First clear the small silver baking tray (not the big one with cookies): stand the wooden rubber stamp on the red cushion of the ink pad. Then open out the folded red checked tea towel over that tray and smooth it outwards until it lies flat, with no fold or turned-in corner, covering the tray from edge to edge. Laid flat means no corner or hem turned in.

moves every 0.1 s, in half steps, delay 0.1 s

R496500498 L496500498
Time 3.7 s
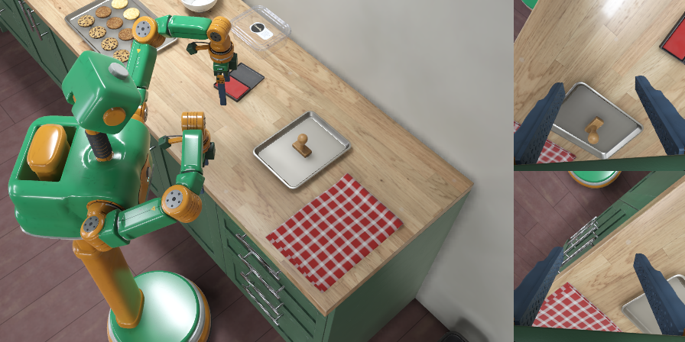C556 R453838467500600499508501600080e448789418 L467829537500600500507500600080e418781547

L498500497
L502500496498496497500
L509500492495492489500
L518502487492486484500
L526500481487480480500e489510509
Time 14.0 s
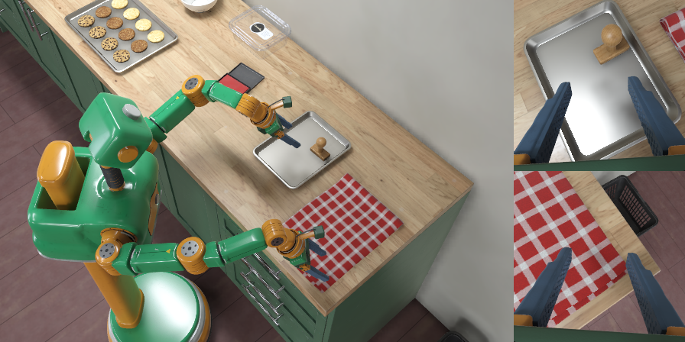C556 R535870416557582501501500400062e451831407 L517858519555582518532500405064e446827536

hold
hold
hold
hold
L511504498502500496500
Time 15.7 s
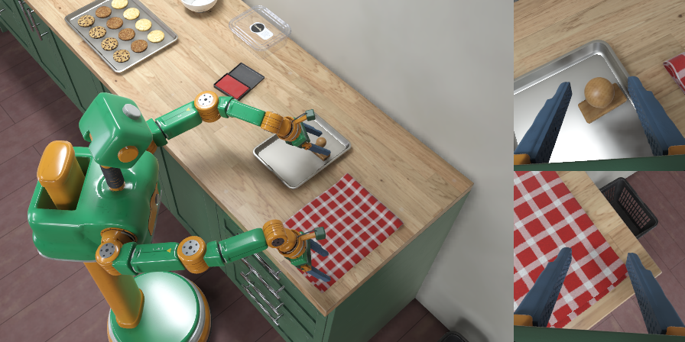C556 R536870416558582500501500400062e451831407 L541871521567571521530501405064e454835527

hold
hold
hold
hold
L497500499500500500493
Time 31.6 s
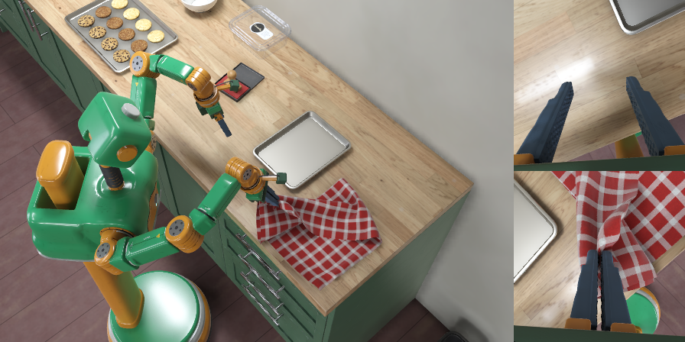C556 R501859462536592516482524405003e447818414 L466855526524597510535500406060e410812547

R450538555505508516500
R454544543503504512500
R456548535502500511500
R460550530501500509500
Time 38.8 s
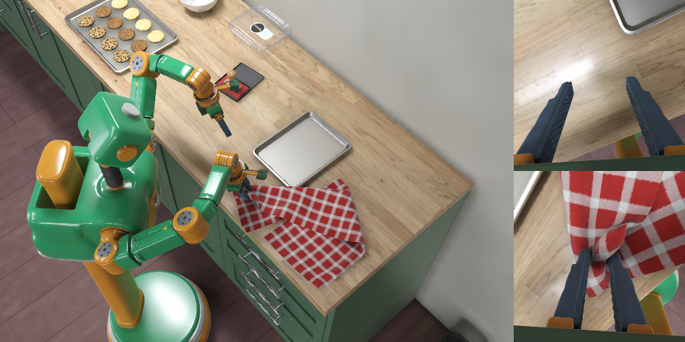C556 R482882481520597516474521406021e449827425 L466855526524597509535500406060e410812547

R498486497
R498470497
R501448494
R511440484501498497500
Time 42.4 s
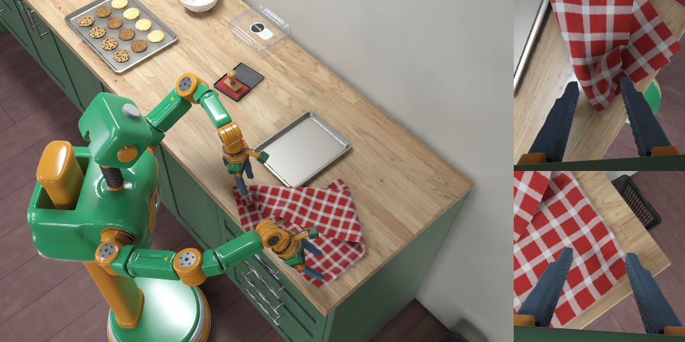C556 R532873418557582502503500400060e450831399 L483869480517598495472500404047e444814526

R498518504 L501522490505534497494e517522497
R498524504 L504528488508544497500e526536496
R498526504 L506530487508546497500e527540495
R497524502 L504532491506534499500e521534496
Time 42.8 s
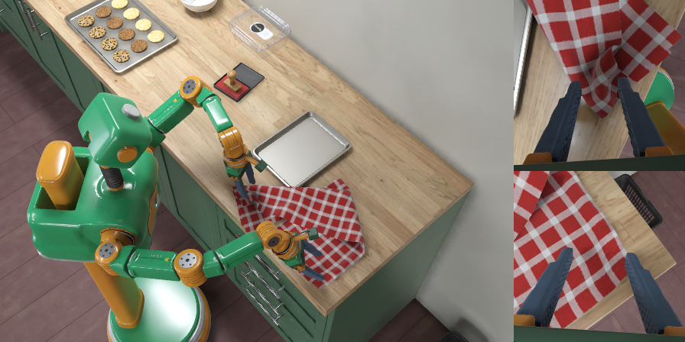C556 R532877419557582502503500400060e450832399 L483873479517598496452504413041e447818526

R494522501 L501532494503520498500
R496518500 L498528497
R496514500 L496524498
R496512500 L497518499e502500499
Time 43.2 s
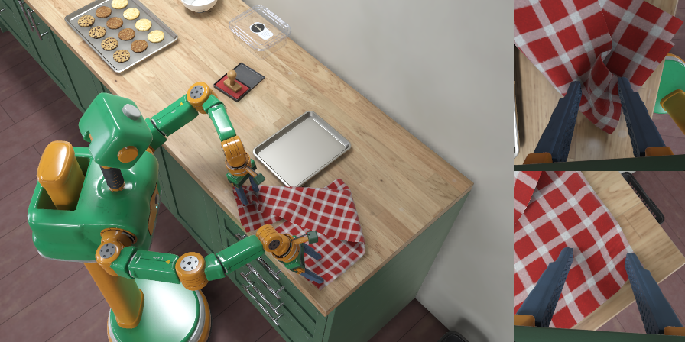C556 R532882419557582502503500400060e450835398 L484880477517598496437508423041e450823525

R497510499 L498512501e499496498
L498508501500500500497
hold
hold
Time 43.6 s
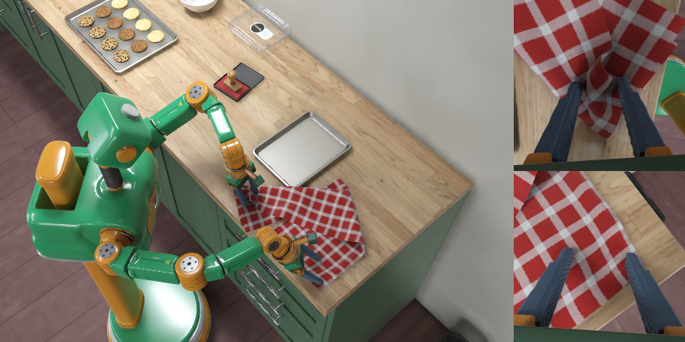C556 R532883419558582502503500400060e450836398 L484882477518598495437507423038e450822525

hold
hold
hold
R498502501501500502490 L501502502
R496500500501500502490 L501498502500500500490
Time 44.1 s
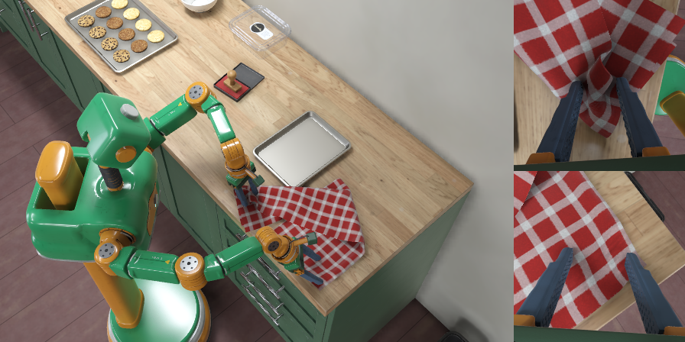C556 R532883419557582502503500400058e451836398 L484882477517598495437507423038e450822525

R496500500500500500490 L500498500500500500490
R494500501502500499490 L500498500502500499490
R493500500502500499490 L500498500502500499490e506508499
R493500500500500500490 L500500500500500500490e507512500
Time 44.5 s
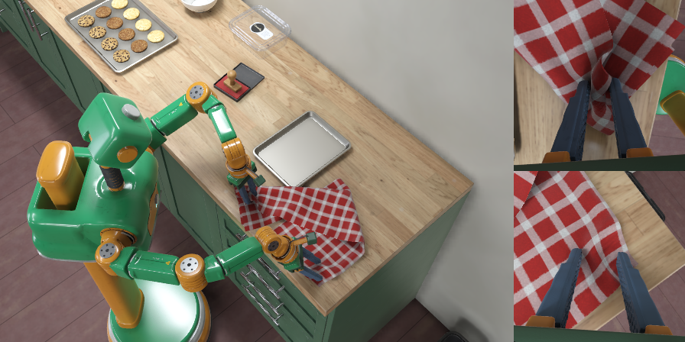C556 R531883419558582502503500400038e450835397 L485882477517598495437507423018e450822525

R494502501501500502483 L500500500500500500491e504510500
R494500501501500502490 L500500500500500500494e503508498
R493500500500500500490 Le505508497
L499500498
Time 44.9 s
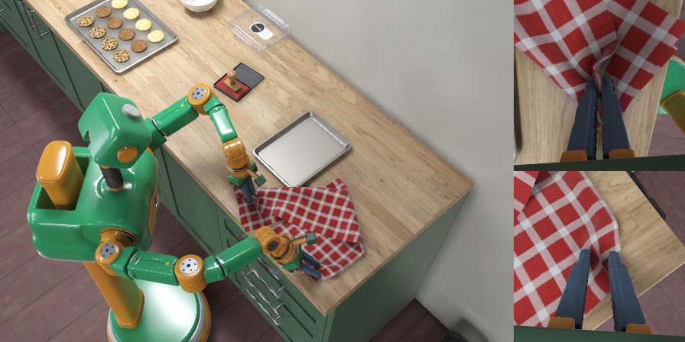C556 R531883420557582502503500400012e450835396 L485882477517598495437507423004e451824525

hold
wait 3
R494502499500500500494 L498498501
R493502500500500500494
R493502500
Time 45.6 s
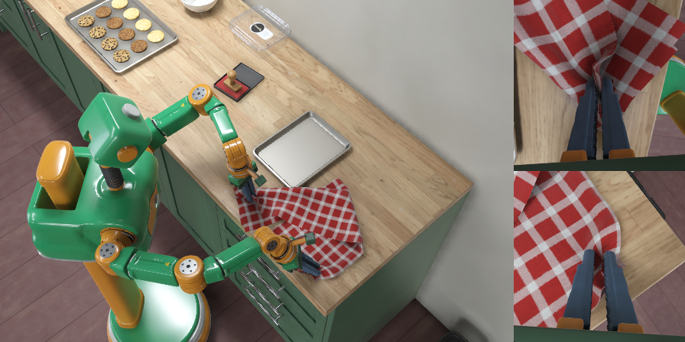C556 R530883419558582502503500400004e450835395 L485881477517598495437507423004e451825525

R493502500 L499498498
R493500500 L497496499
R494498499 L498494501
R494494499 L499490503
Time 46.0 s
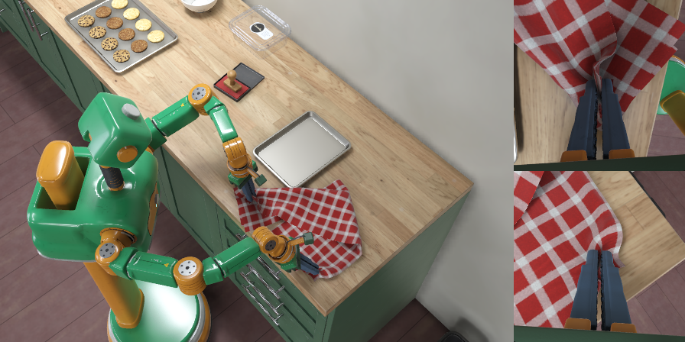C556 R529883419558582502503500400004e449834395 L485881477517598495437507423004e451824525

R494488499 L498482504
R496472500 L495470508e490480499
R496460500 L495460510e486470497
R496456500 L495456510e487474499
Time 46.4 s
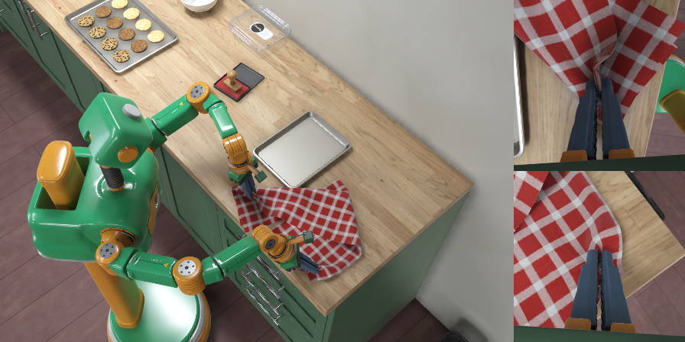C556 R529880419557582502503500400004e449833395 L485877478517598495437507423004e450822526

R496458500 L496458509
R497474499 L499476506
R497492499 L498494501
hold
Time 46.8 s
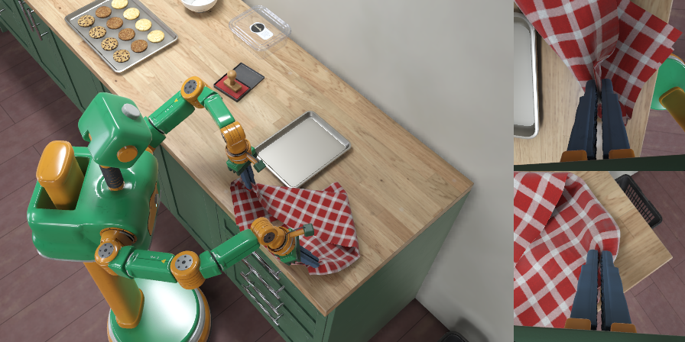C556 R529872420557582502503500400004e449829396 L485869480517598495437507423004e447817526

L497500499
hold
R496496500500498500500 L497498502
R497484507493490497500 L495486515501500497500
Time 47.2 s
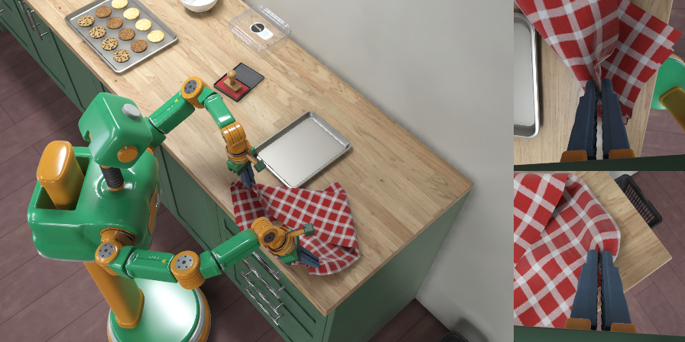C556 R529872419557582502504500400004e449829396 L485869480517598495437507423004e447817526

R495470515487480494500 L491470531502502492500
R494452525481468493500 L485456547503504489500
R494440532476460489500 L483444560504504488500
R493434535473456486500 L483438567508502486500
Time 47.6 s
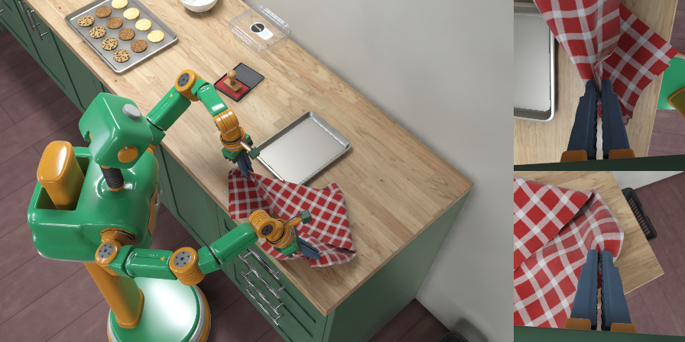C556 R529863423560580504522488403004e448827398 L483861488523597496436512424004e443816531

R496432535471454488500 L483436567509502485500
R496430535470454486500 L482434570512504485500
R496432535470454486500 L482434570513502487500e452480518
R496434535472456485500 L481438571516502488500e446474512
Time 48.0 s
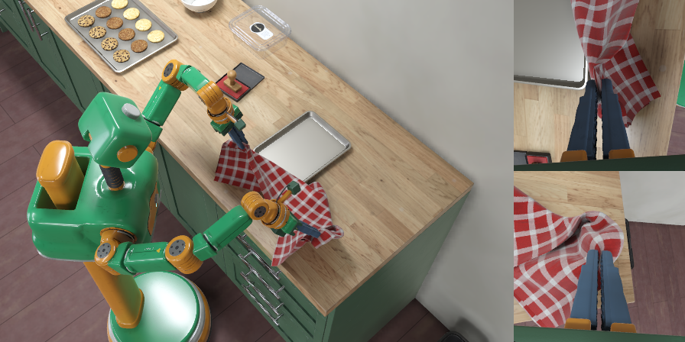C556 R529846433566574510554462425003e447820404 L479845505535593502437526427004e430812540

R493438535473460484500 L477442573517502489500e447478510
R491446534476464484500 L471450577519502493500e448484511
R489458535480468487500 L466460581521502496500e451490512
R487468536484474489500 L460470584522502498500e451496512
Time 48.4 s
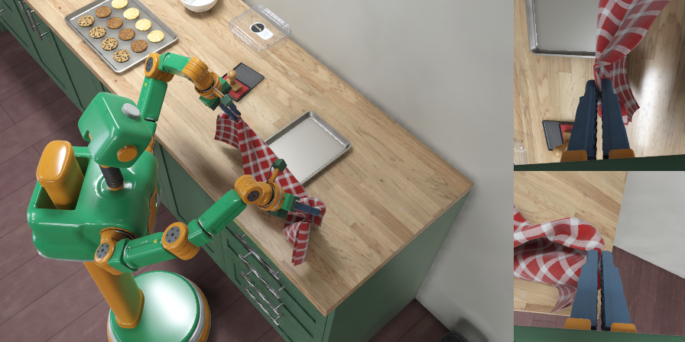C556 R528835440570570515566445448003e445816409 L475835521541590511437537432004e421810543

R485474536486476490500 L457476586524502501500e451500512
R485474536488478489500 L454478588525502503500e453500508
R483476534490478488500 L454478588525500506500e455500504
R483476534490478488500 L455476590524500508500e458496498
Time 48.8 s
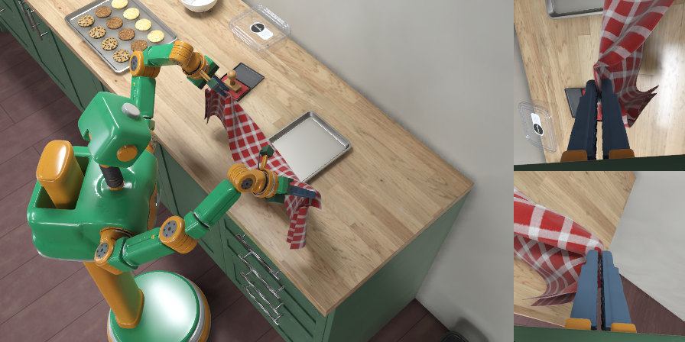C556 R525829450573565521569434470003e444813411 L464829543541587526435548441004e407811546

R483476534488480489500 L454476588525500510500e461494494
R485478536487480487500 L454478588526498512500e460490489
R485478536487478487500 L454478588525498513500e464486485
R485476533488480489500 L455478587523498514500e472484482
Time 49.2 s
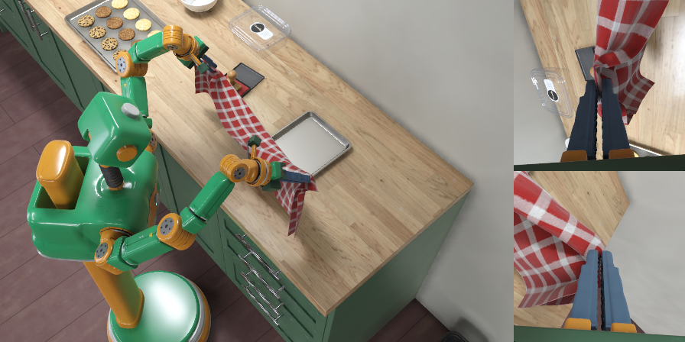C556 R522823458575561527565425488003e442812413 L455824563534585541431552450004e398809544

R486478530491482489500 L455478583521498515500e484488486
R488482526492484491500 L462480571518498514500
R489486521493488493500 L470484554515498512500
R494492509497494495500 L481490531510498508500
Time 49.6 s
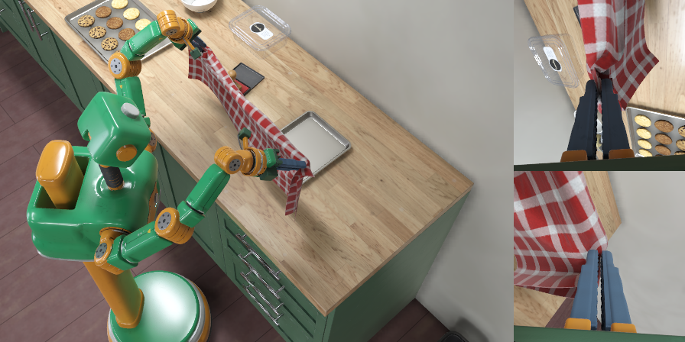C556 R520820464575558532562421500004e442811416 L448821577526583549426550455004e396808543

hold
hold
R499500494500500500500
hold
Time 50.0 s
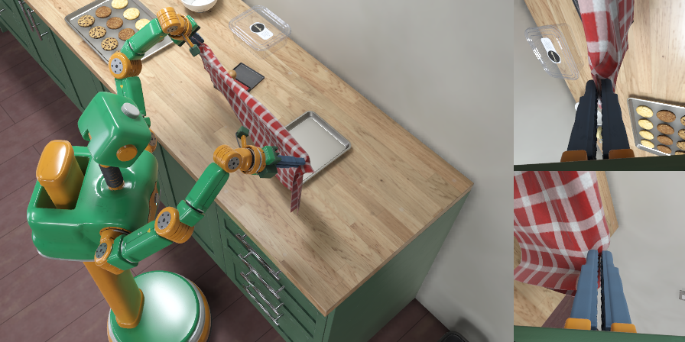C556 R519819465575557533560420501004e441811416 L447820579524582552425550456004e397807542

hold
hold
hold
hold
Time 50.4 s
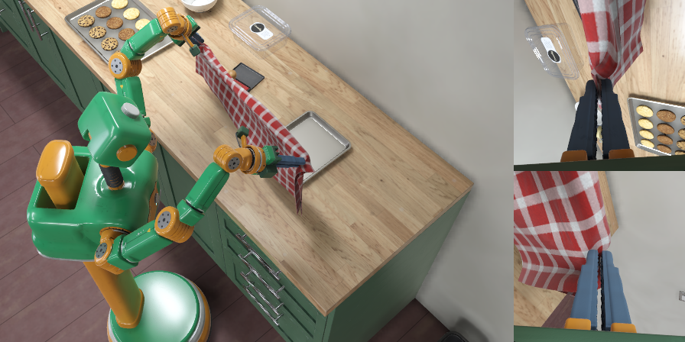C556 R519819465575557533560420502004e441811416 L446820580524582552425550456004e397807542

hold
hold
hold
hold
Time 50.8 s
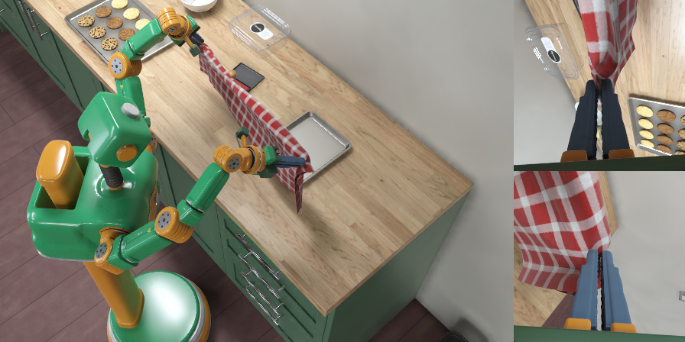C556 R519819465575557533560420502004e441811416 L447820580524582552425550456004e397807542

hold
hold
hold
hold
